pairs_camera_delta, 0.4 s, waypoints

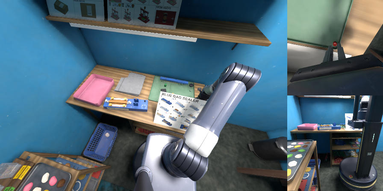R 466 92 871, 0 56 83, 97 -22 14, 17. Base. Head 14 56. Camera 1605, 0 -56 -83

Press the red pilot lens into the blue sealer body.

position x=-1 y=+14 z=+18 rotation rx=+0.1 ry=-0.1 rz=-0.3 grip=-17 | base forward=+0 left=+0 turn_left=+0.0
